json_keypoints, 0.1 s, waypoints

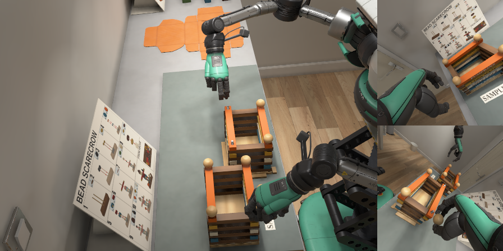R 556 -108 1040, -1 1 -100, 0 100 1, 22, tips 15 27 124, 24 64 125, 6 63 125, -10 41 57, -21 41 52. L 491 397 1049, 0 -1 -100, -100 0 0, 44, tips 15 -17 125, 24 -76 125, 6 -77 125, -10 -40 66, -22 -39 59. Base. Camera 624 978 1886, 4 -74 -67, -100 3 -10
{"right": {"points": [557.4, -109.4, 1159.5, 556.3, -129.1, 1039.3, 556.3, -87.1, 1039.8], "thumb": [15.3, 26.7, 124.2], "index": [23.9, 63.8, 125.4], "middle": [5.5, 63.5, 124.9], "ring": [-10.2, 40.8, 57.3], "little": [-21.5, 40.8, 51.8]}, "left": {"points": [490.8, 398.7, 1169.1, 458.5, 397.4, 1049.2, 522.7, 397.1, 1049.1], "thumb": [15.1, -17.1, 124.5], "index": [23.9, -75.9, 125.4], "middle": [6.3, -76.6, 125.4], "ring": [-9.9, -40.4, 65.8], "little": [-21.6, -39.3, 59.1]}, "base": [0.0, 0.0, 0.000]}

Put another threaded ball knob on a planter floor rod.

{"right": {"points": [550.3, -91.6, 1160.8, 555.2, -103.5, 1040.7, 542.3, -78.6, 1041.0], "thumb": [16.1, 41.1, 120.6], "index": [22.6, 56.9, 123.2], "middle": [6.4, 57.1, 122.2], "ring": [-9.5, 40.1, 57.6], "little": [-21.4, 41.6, 50.8]}, "left": {"points": [490.8, 398.4, 1169.9, 458.6, 397.1, 1050.0, 522.7, 396.8, 1049.9], "thumb": [15.2, -16.5, 124.4], "index": [23.9, -76.0, 125.3], "middle": [6.3, -76.7, 125.3], "ring": [-9.9, -40.8, 64.6], "little": [-21.3, -39.1, 58.8]}, "base": [0.4, 0.0, 0.000]}
